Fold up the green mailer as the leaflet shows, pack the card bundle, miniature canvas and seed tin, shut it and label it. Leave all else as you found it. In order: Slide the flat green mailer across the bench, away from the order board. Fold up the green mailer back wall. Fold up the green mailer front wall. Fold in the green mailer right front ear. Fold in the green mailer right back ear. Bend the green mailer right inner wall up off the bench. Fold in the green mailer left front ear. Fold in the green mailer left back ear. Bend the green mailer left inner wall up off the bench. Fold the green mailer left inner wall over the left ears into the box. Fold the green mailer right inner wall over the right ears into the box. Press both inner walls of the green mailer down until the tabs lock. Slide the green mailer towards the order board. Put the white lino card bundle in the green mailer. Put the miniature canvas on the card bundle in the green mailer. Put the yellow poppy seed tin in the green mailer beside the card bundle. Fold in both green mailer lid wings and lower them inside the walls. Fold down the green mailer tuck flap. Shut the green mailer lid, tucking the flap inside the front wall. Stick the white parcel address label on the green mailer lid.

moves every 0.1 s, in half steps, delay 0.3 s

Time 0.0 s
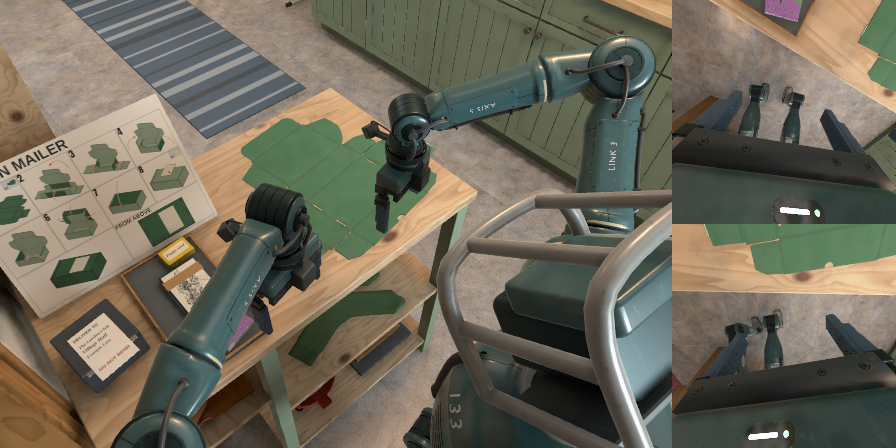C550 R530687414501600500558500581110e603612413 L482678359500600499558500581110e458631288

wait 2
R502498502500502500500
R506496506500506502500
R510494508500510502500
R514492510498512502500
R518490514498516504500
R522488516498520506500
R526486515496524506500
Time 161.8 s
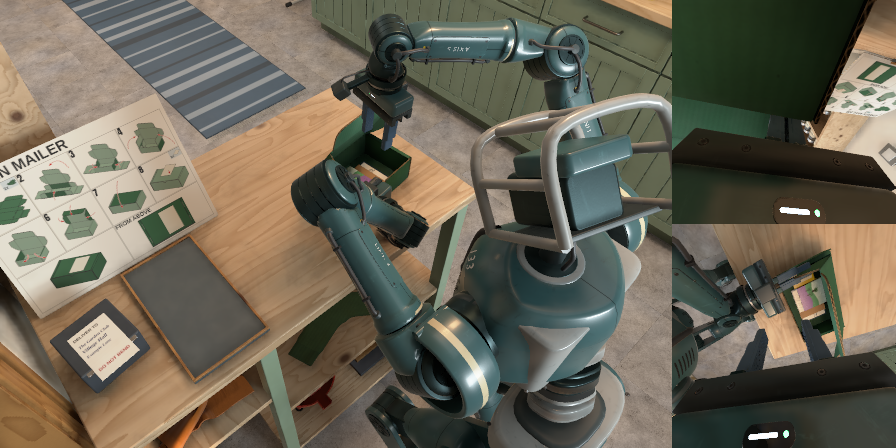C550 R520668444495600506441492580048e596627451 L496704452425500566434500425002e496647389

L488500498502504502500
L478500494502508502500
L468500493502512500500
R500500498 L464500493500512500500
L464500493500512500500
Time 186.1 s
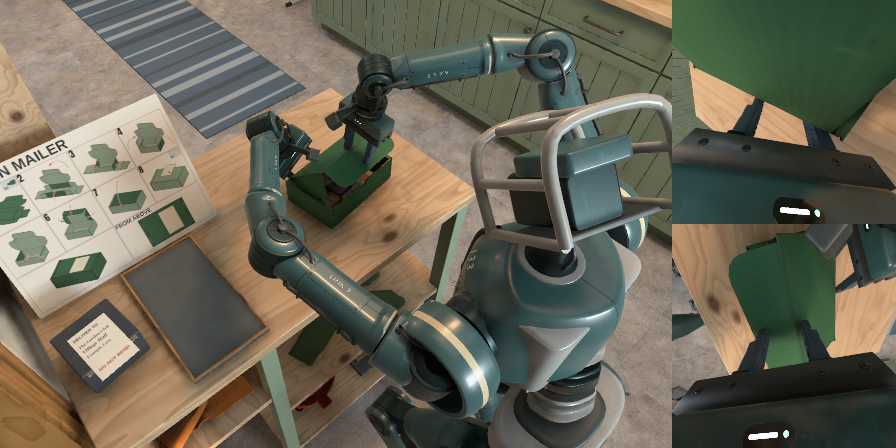C550 R512694461487598512427482566045e594631455 L481721475531588536441547434054e476671382

hold
R498514498504498504500
R496528496508496508500
R492530500508498510500
R488524508508500512500
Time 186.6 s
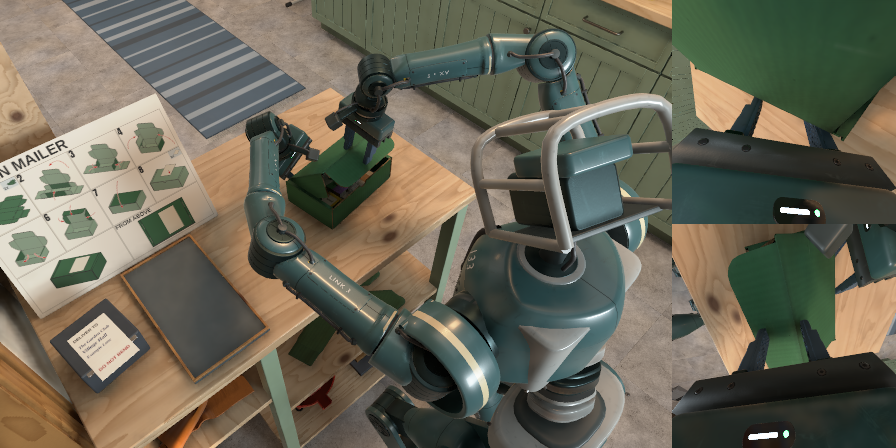C550 R512694461487598512427482566045e594632455 L481721475531588536442547434057e475671381

R484518514510500514500
R484512516512500516497
R482508516514500516500
R484508514514500516500
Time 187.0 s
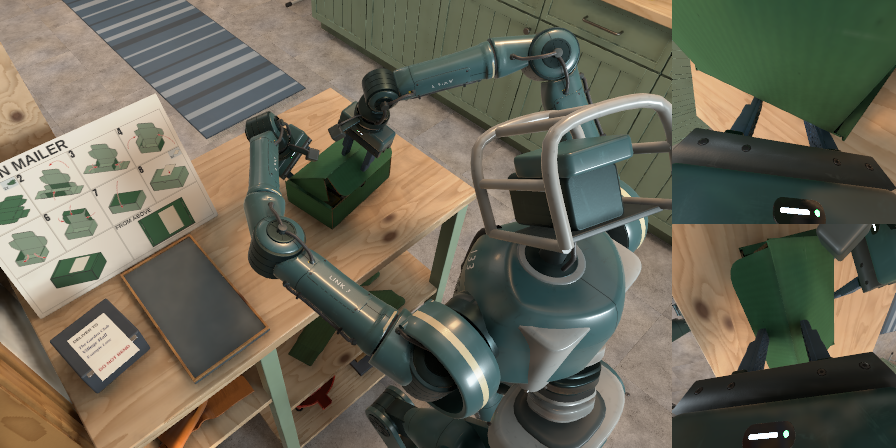C550 R510699461479596518427473563045e595631455 L481721475531588536442547434057e475671381

R492518506512500514500
R502526498510500512500
R504530496510502512500
R504526498510502512500
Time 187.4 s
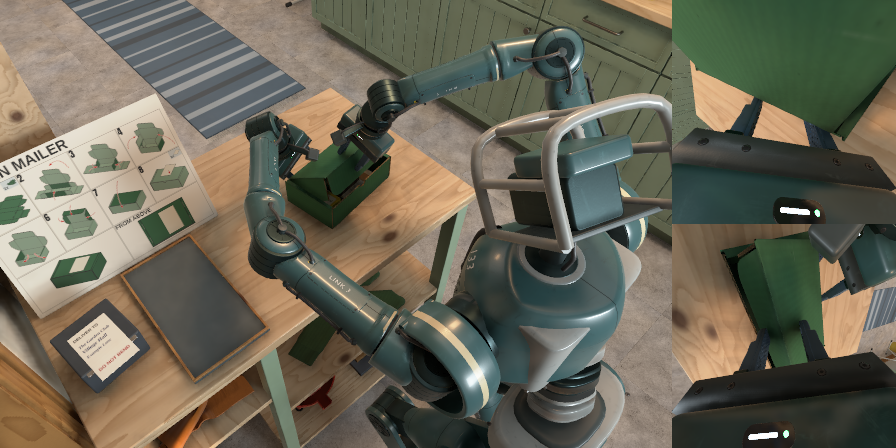C550 R508700463470592526431460560042e596629454 L480721475531588536442547434057e475671381

R504524498508500510500 L502502500498500500500
R504520498
R502514498
hold
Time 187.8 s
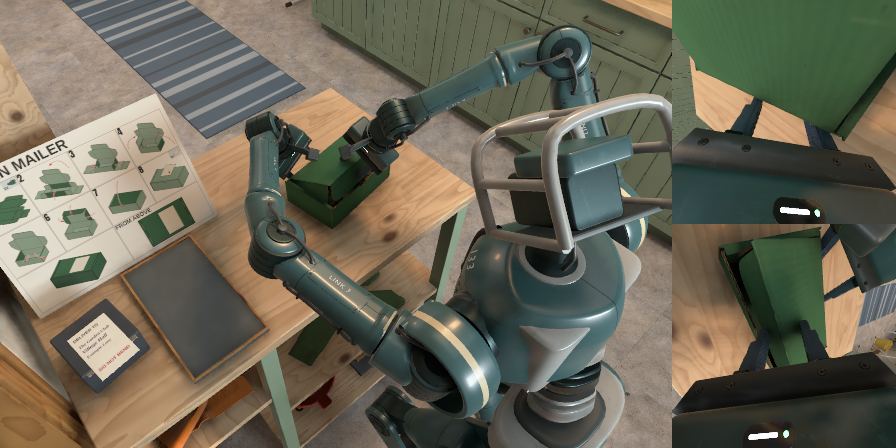C550 R509705462462587533435450557043e598626451 L480721475531588536442547434057e475671381

hold
R500502500500500500500
hold
hold
R514500488494502490509
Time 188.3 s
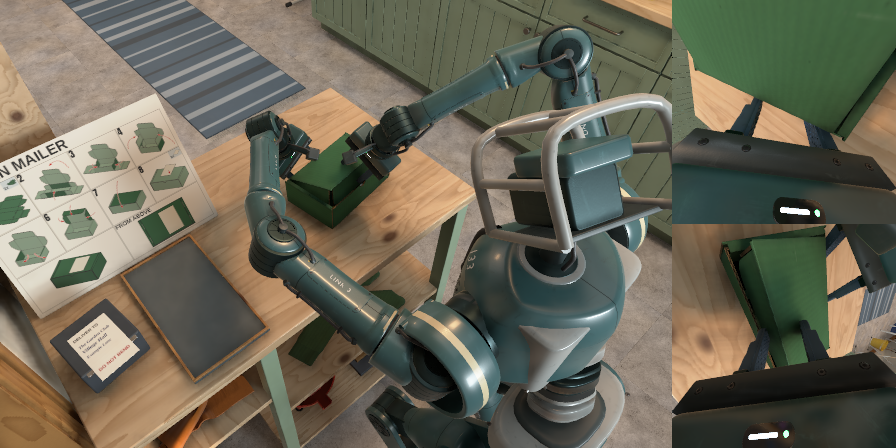C550 R509707462461586533435449556043e597626449 L480721475531588535442547433057e476671382

R528498477486502482519
R528502477477500474500
R520506484475500473511
R514514488473500471500
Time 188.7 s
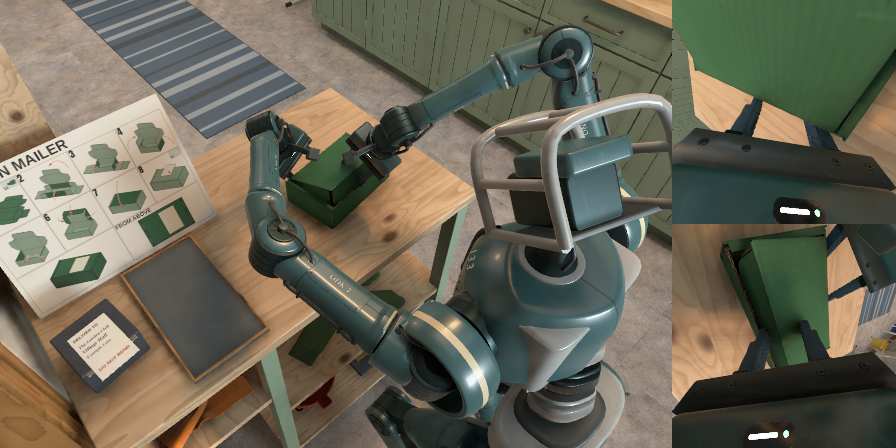C550 R510707461463587533434451557048e598626449 L481721475531588535442547433057e476671382

R512518490475500471500 L494494496502500502495
R510522492477500474500 L476460481504500506500e491468474
R506524494482498478500 L455424459506500512493e483448450
R504522496486500484500 L449406433508500518500
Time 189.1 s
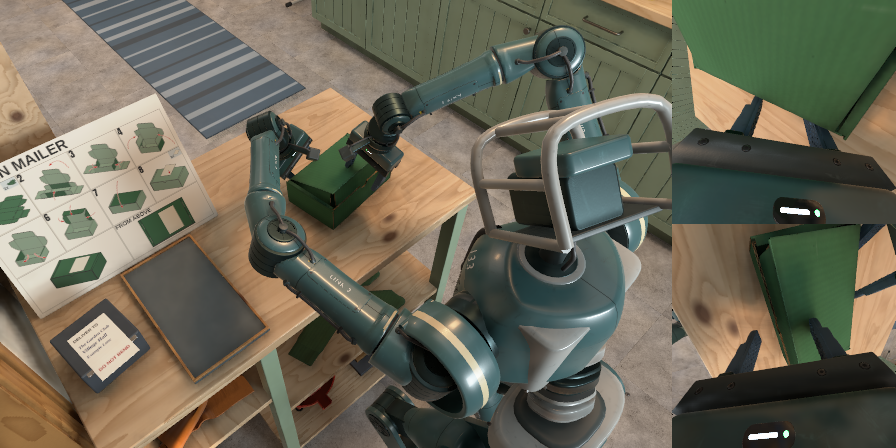C550 R515708457480596517427473563068e597630456 L481721475531588535442547433057e476671382

R502520498492500490500 L452416413506502522496
R500514500496500494500 L458430397505512532500
R500506500 L466442389499524540500
R500490500 L474462391495532546500
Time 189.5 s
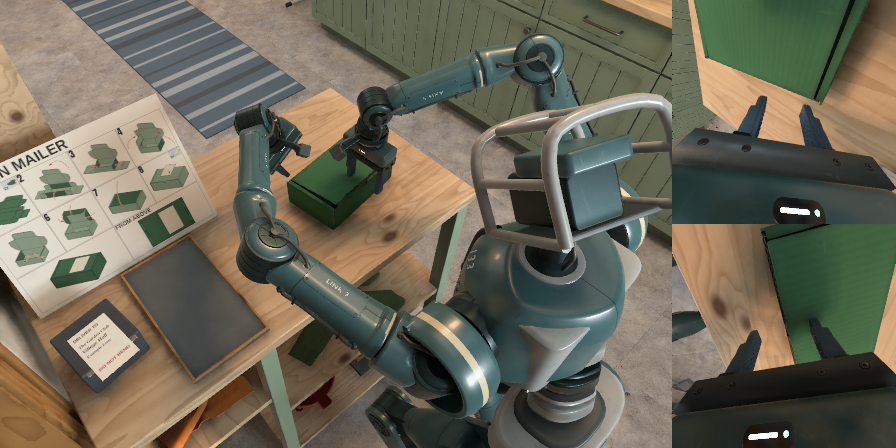C550 R516712456495600504425494565068e591637459 L473708468524589539438545435047e472662372

R496474504 L480476396491538550497
R487456528 L486482398489540552500
R477448553498500498500 L486482400489540552500
R471444567 L486482402489540552500e506492412
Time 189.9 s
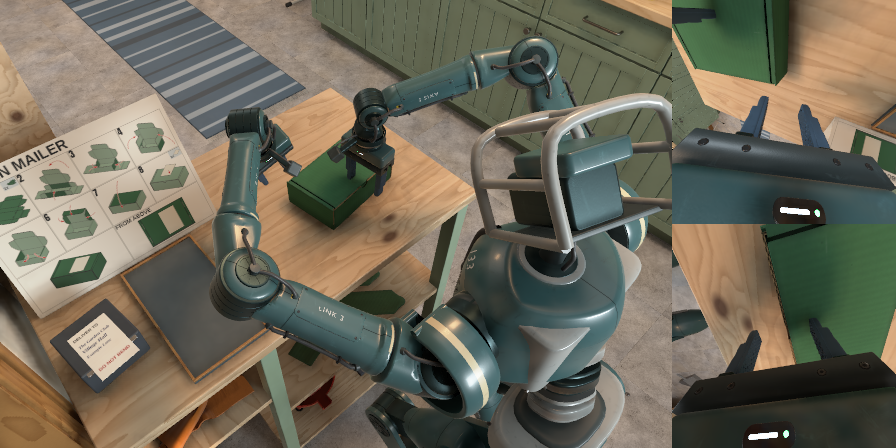C550 R516713456498600502424497565068e590638460 L466696446505592538420527446043e468653350

R469446567498500498497 L484482402489540552497e508500410
R471446565500500498497 L480482398489540552500e506516404
R473452559500500498500 L474486397489538550500
R481468538500500498500 L458496391491534546500
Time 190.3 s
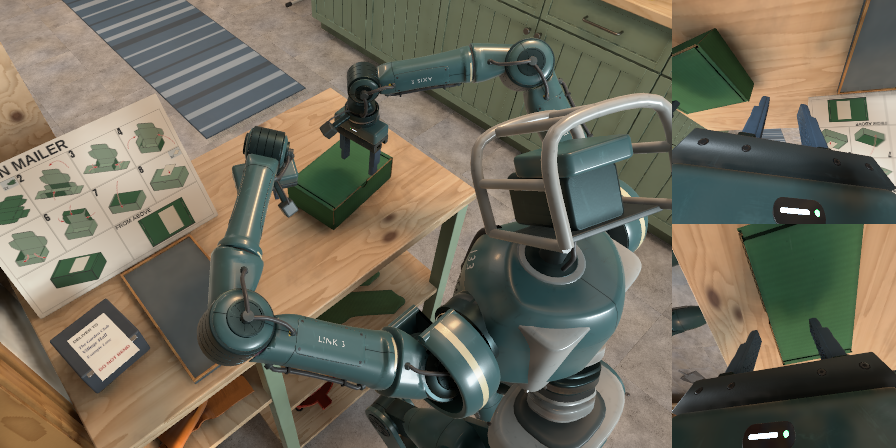C550 R512702465499600501424498566068e588640460 L463691425480592534405490471040e468651332

R492488516 L442504387493528540500
R498498504 L427512386495524534500
L426514390495522528500
L424516394497522528500
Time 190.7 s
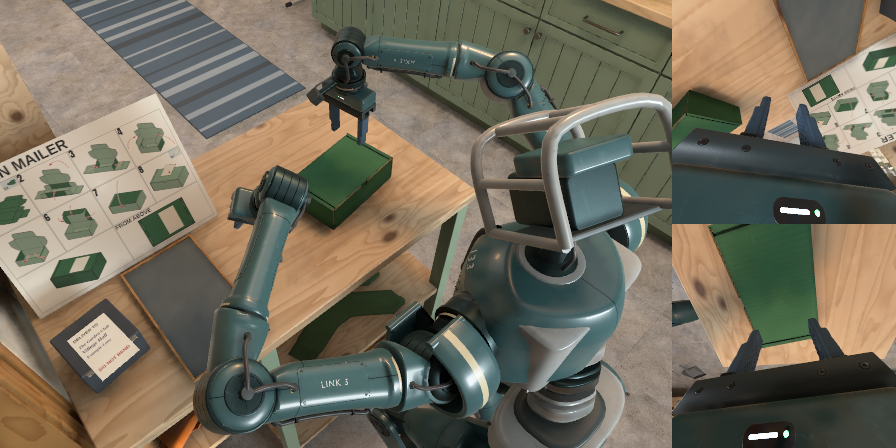C550 R507693476500600500424500565065e580644458 L457688403458583537411455499037e469659310

L422516392497520528500
L424518390495518528500
L424516390495520530500e563610459
L424516390495520530500e563600469
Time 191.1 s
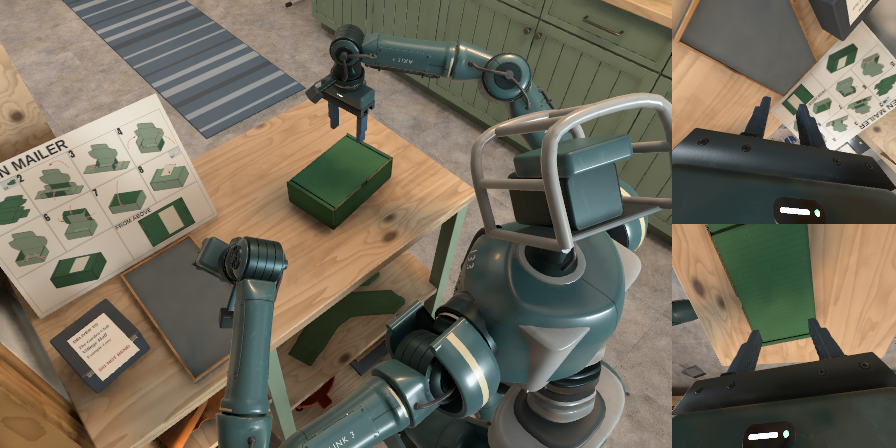C550 R507693477500600500424500565065e579645458 L440691377446572544426434516037e478691285

L424514392497520530500e560582479
L426516392497520530500e552566489
L432514399495518528500e538550495
L457510435496512518500
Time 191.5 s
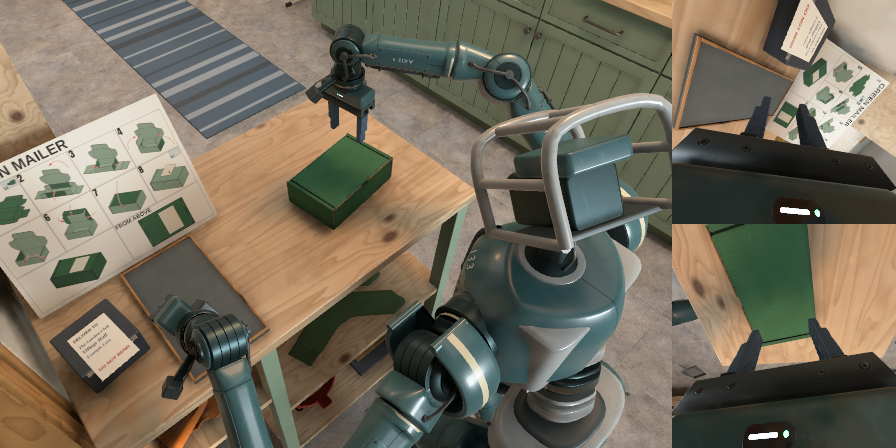C550 R507693477500600500424500565065e579645458 L426695357440563550442423527037e487708279

L481502474
hold
hold
L500500500
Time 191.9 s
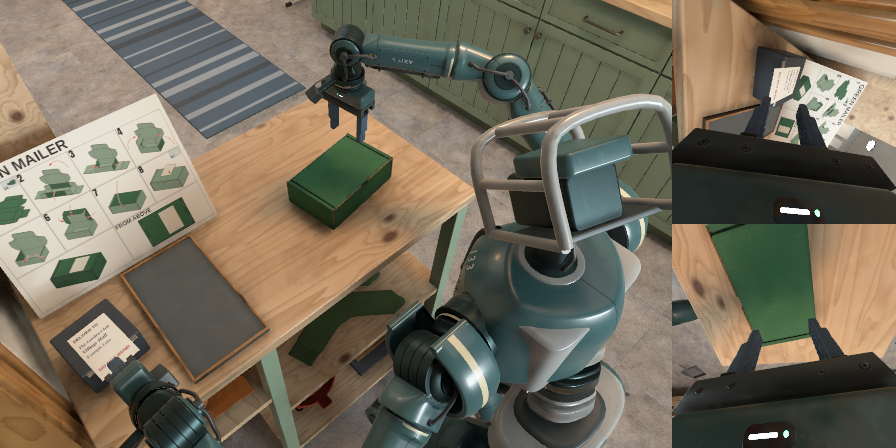C550 R507693477500600500424500565065e579645458 L413698337437553556460415534037e496719277

hold
L498504504502500502495
L492526520510500514500
L483548536521498524494
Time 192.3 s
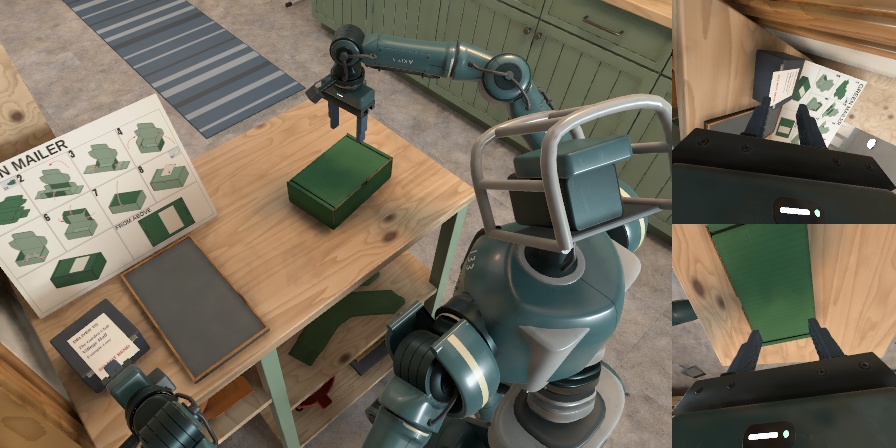C550 R507693477500600500424500565065e579645458 L413698337436553556460415535037e496719277

L473560547521498524500
L465554547514500516494e514518504
L465538539e492492500
L469520529502500502478e482476496
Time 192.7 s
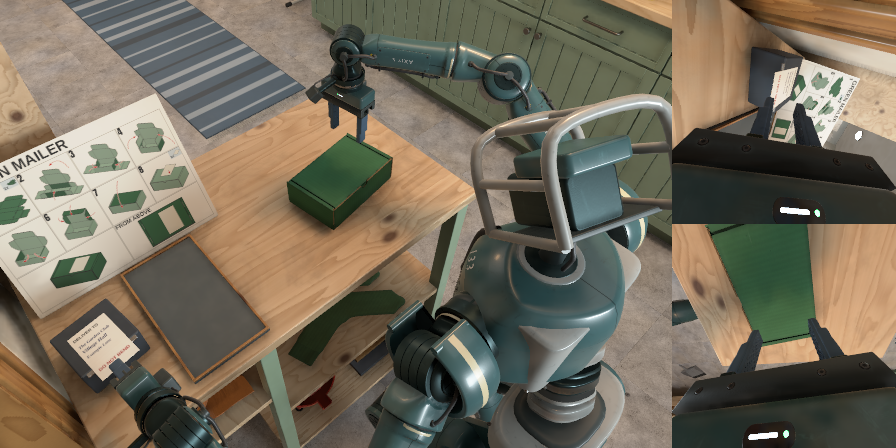C550 R507693477500600500424500565065e579645458 L410704342431540560470409527029e500724278

L482502516e484478496
L494492506
L498490500
L500494500
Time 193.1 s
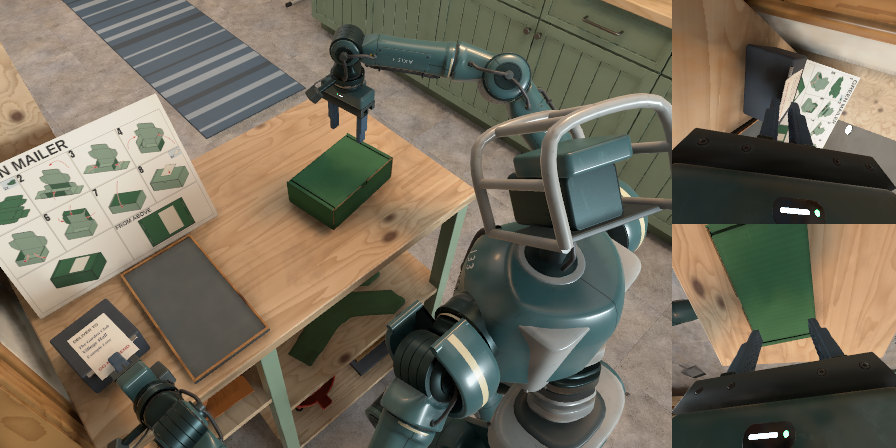C550 R507693477500600500424500565065e579645458 L403711349429534562474406523009e500724278

L498486500
L496476504
L492464506
L488456508e474478507
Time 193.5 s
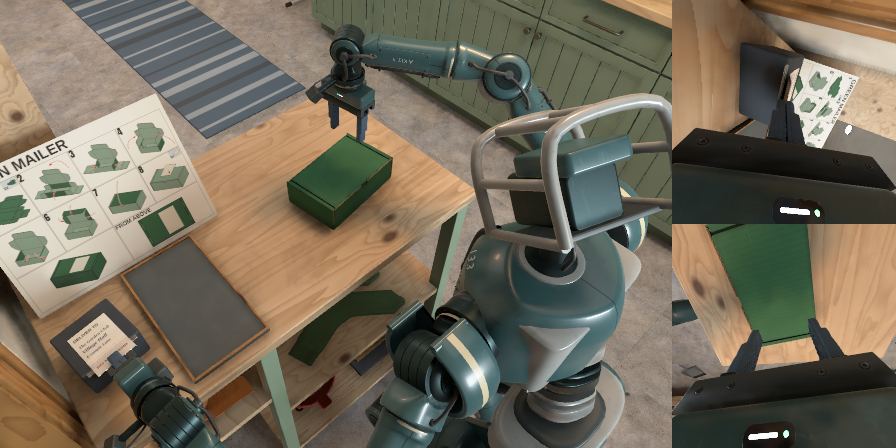C550 R507693477500600500424500565065e579645458 L403709350429534562474406523000e498722278

L486446510e470468505
L486442512e470452499
L490440510
L502438512
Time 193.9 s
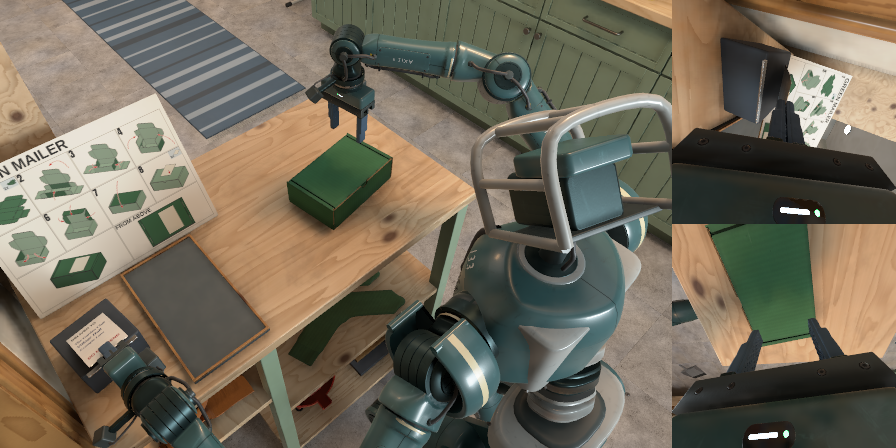C550 R507693477500600500424500565065e579645458 L401701351429534562474406523000e494719278

L537456537498500496500
L576478568494500494500e488478502
L596490586492500492500e484478506
L598490586494500492500e476470513
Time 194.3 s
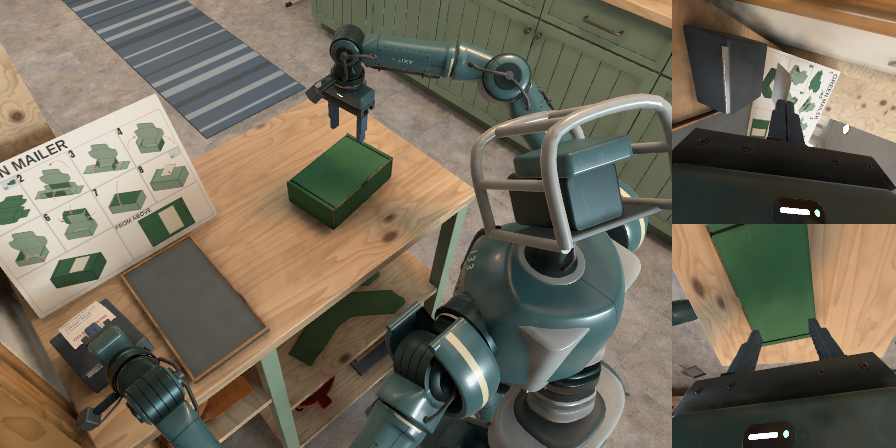C550 R507693477500600500424500565065e579645458 L400689354429534562474406523000e489710279

L598490586494500492500e468456517
L600492586494500492500e462440523
L598490584494500490500e457426531
L598490584494500490500
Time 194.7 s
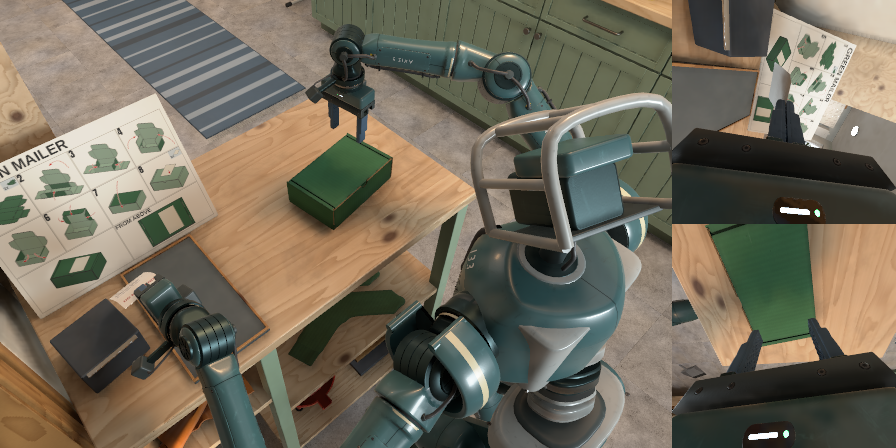C550 R507693477500600500424500565065e579644458 L419686371431541559469409527000e485704280

L598492586492500490500
L596494586494500492500
L596498588e468386583
L594502588
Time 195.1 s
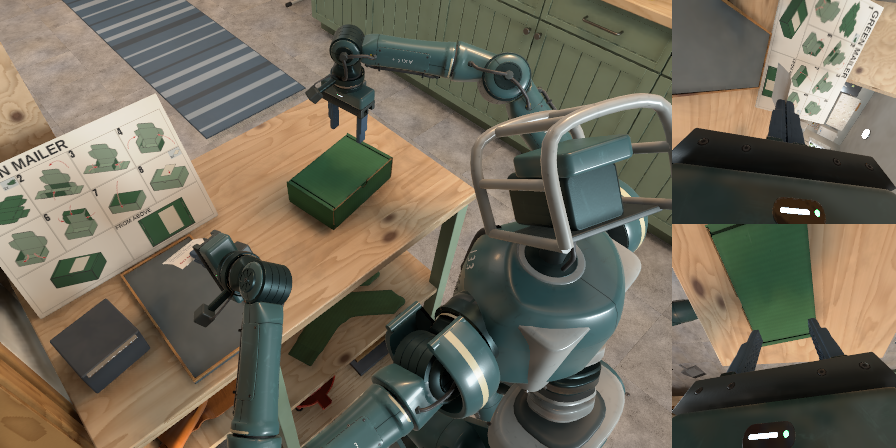C550 R507693477500600500424500565065e579645458 L440684389433548557464412531000e476689287

L592508588
L592514592502502502500
L590516592504502506500e507412638
L590516590506500506500e521422648
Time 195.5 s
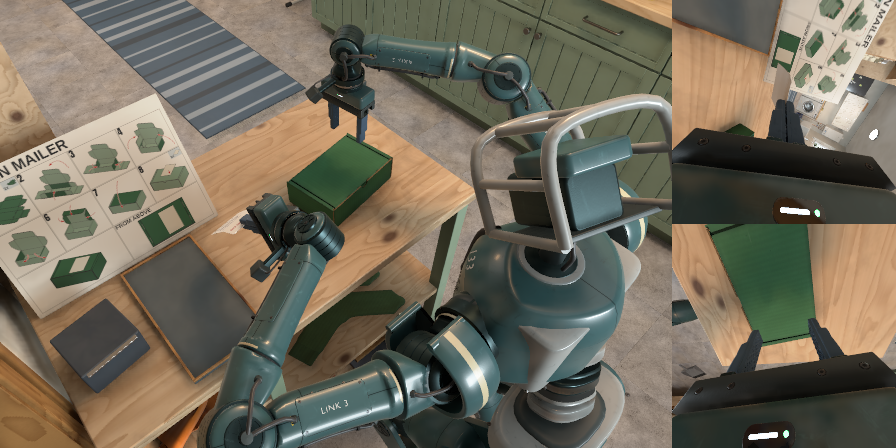C550 R507693477500600500424500565065e579645458 L460683407434550556462414533000e469666304

L592516592506500506500e533438655
L590518592508500508500e543458653
L586522594508502510500e555472651
L586526594508502510500e571480644
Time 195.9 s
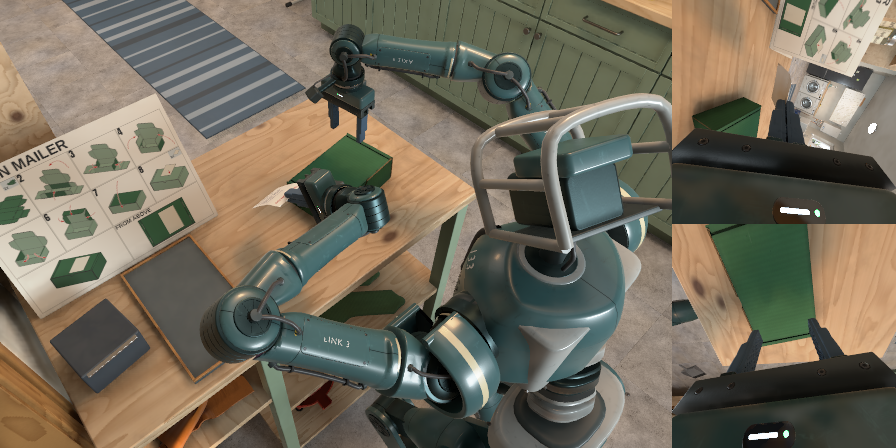C550 R507693477500600500424500565065e579645458 L479687427432546557465411530000e470647333

L584532594510502512500e581494638
L582538592512500512500e583514630
L580538592512500512500e585530620
L574534586510502512500
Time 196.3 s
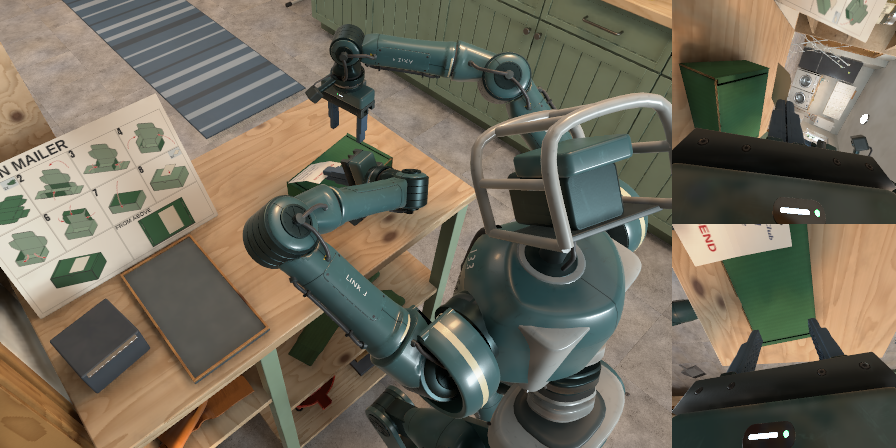C550 R507693477500600500424500565065e579644458 L497691446429538560471408525000e482640364

L549522555506502510500
L518508522
hold
L498500500
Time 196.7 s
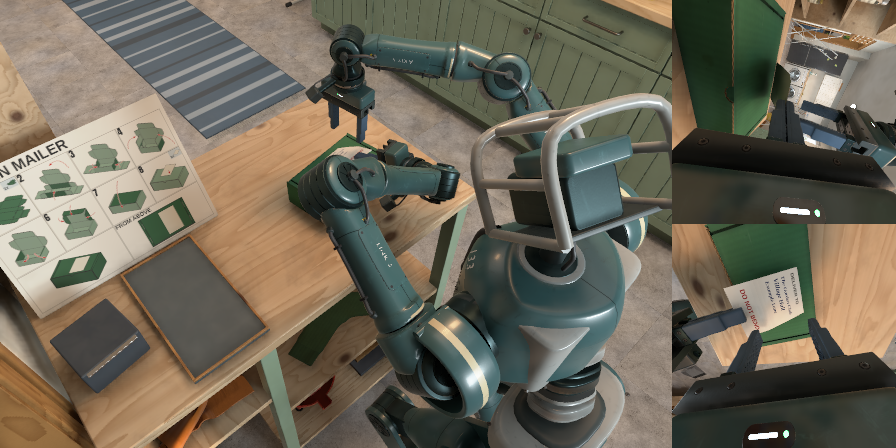C550 R507693477500600500424500565065e579645458 L513699464427527563480404517000e499645389

L500500500
hold
R500502500500500500488 L500502500
R496518498 L500514498
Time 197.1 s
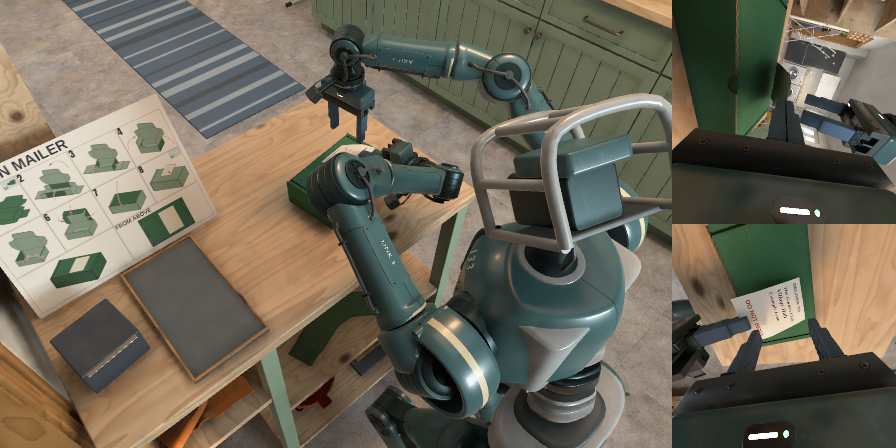C550 R507693477500600500424500565065e579645458 L514699466427526563481403517000e502647392

R492538496500500500479 L502528496
R488548496 L502536496
R488548496500500500484 L502536496
R490548496 L502530498
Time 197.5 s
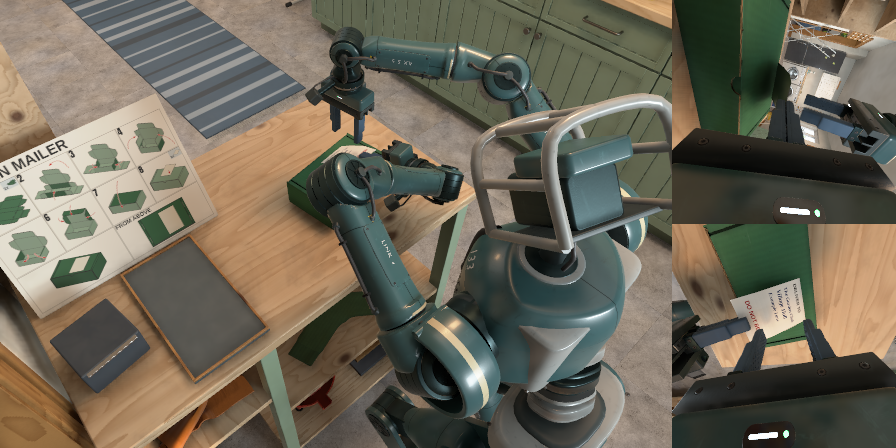C550 R506695477500600500424500565048e579645458 L514701465427526563481403517000e502647393

R490548496500498500500 L502524500
R494544498 L500514500
R496540498
R498530500
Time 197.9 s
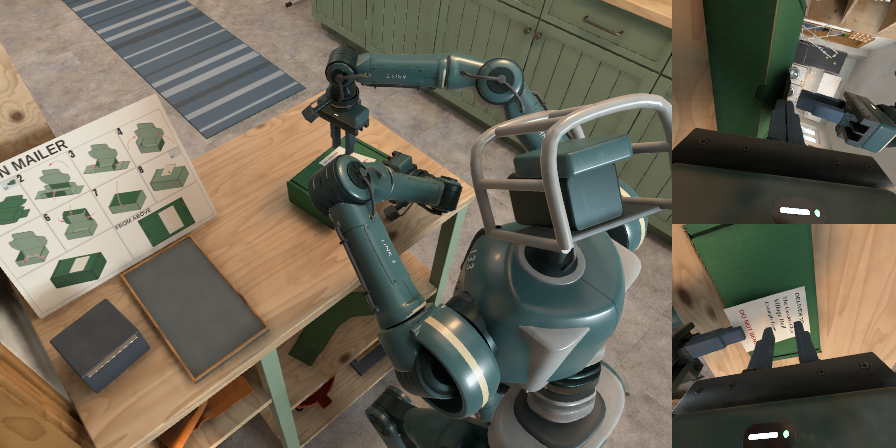C550 R504705476500600500424500565028e578648459 L514708465427526563481403517000e503651395

R500520500 L500498500500500500510
L500494500
L502492498
L516492486
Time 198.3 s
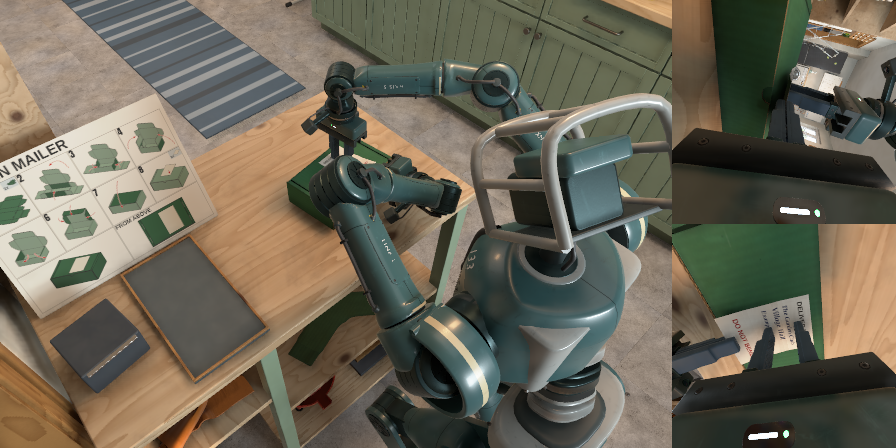C550 R503712476500600500424500565028e577651461 L514710465427526563480403517000e503652396

L527488469498500498514
R500508502 L519476444494500492500
R500512502 L496462422488500486517
L468454419484500480500
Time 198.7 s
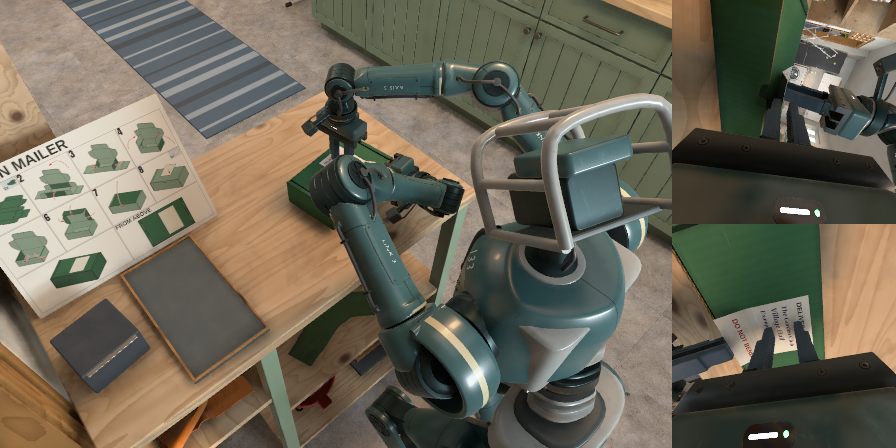C550 R504713475500600500424500565028e577651461 L516708463427526563481403517014e503651396

R500508500 L444452429482500478515
R506496496 L435448433482500478500
R514484490 L435448433482500478516
R529482475 L437448435482498478500e437492375
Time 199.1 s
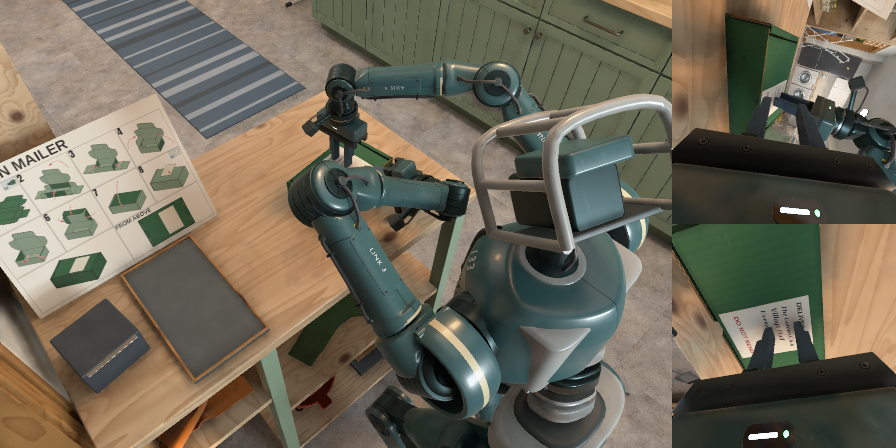C550 R504713475499600500424499565028e577651461 L514700448431539560470408526040e495644386

R541490465 L441450439482498480500e451498385
R533506473 L463468461488500488500
R516518488 L484488484
R502520498 L496500498
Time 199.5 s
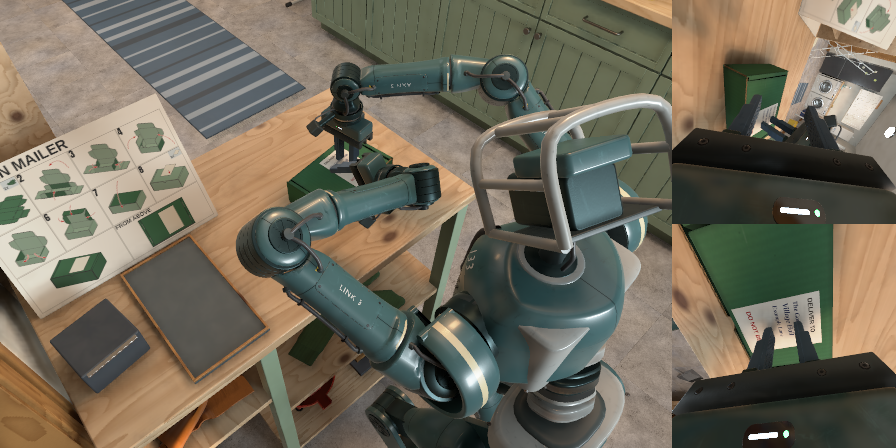C550 R508711472500600500424500565028e580648461 L500689434438557554457418537060e479641361

R500516500 L498500500500498500500
hold
R500506500 L500500502
R500490500
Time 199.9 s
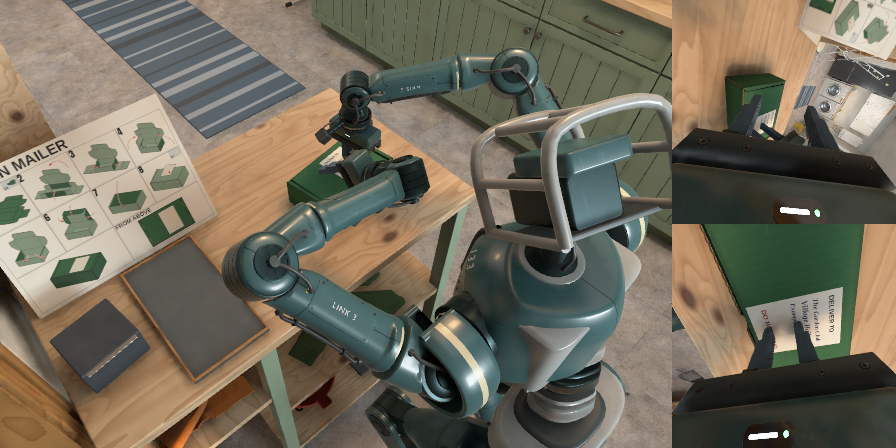C550 R511713469500600500424500565028e585646463 L497686430440561552454421540060e475642351

R500468502498500500520
R500436512500500500500 L500500500
R503414524500500500540
R505408530500500500533
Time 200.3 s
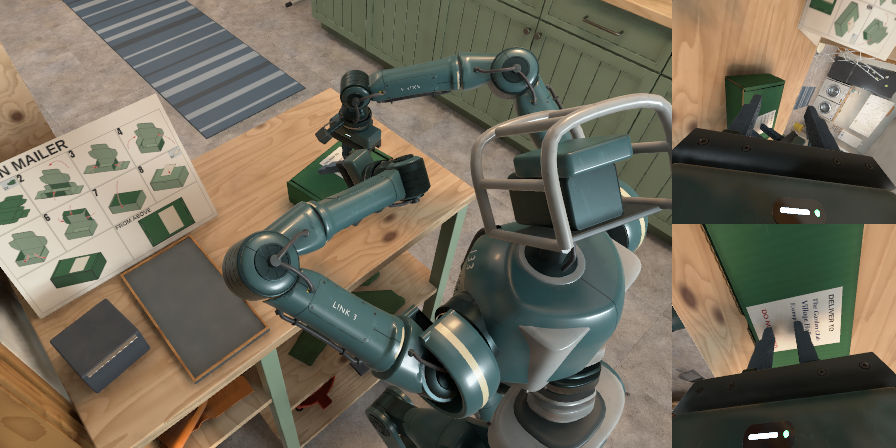C550 R511712469500600500424500565028e585645463 L497686431440561551453421540060e476642351

R509408534500500500540
R513410536500500500540
R515418536500500500533
R511448524
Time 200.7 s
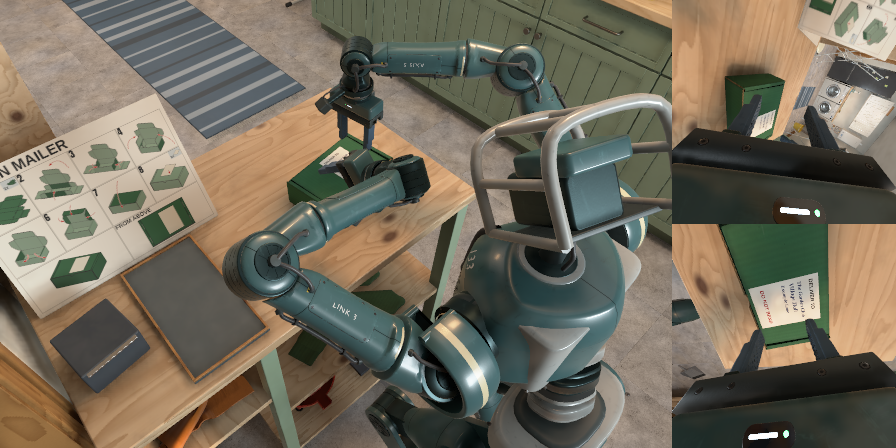C550 R511695474500600500424500565063e586642461 L497686431440561551454421540060e476642351

R504480508
hold
R500500500
hold
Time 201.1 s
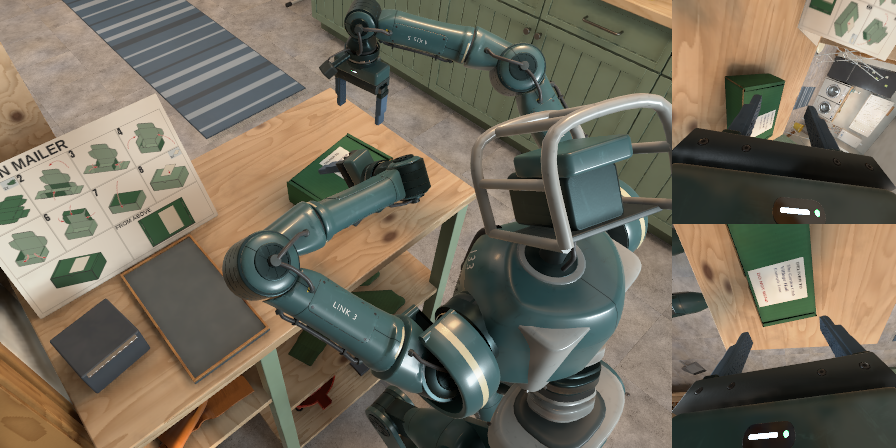C550 R514681480499600500424500565099e585641458 L497686431440561551454421540060e476642351

hold
hold
hold
hold
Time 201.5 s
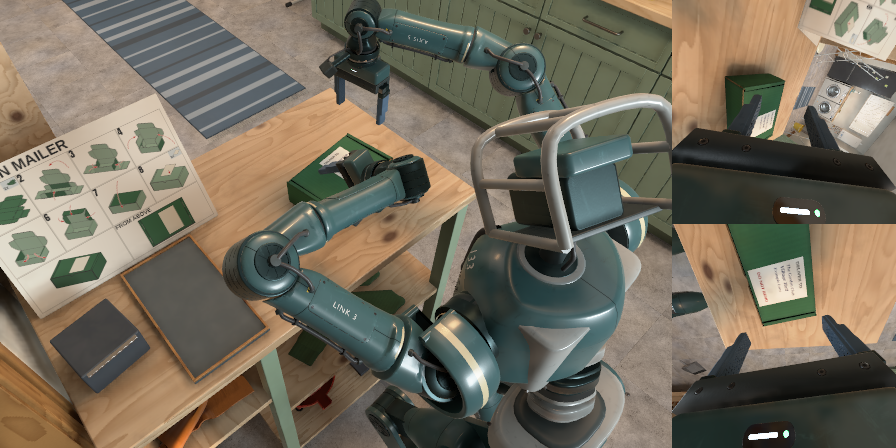C550 R514681480500600500424500565100e584641458 L497686431440561551454421540060e476642351

hold
hold
hold
hold
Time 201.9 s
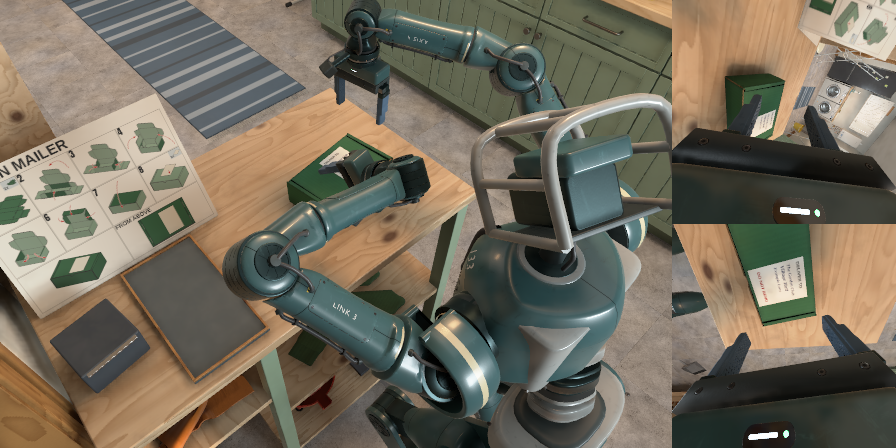C550 R514681480500600500424500565100e584641458 L497686431440561551454421540060e476642351

done
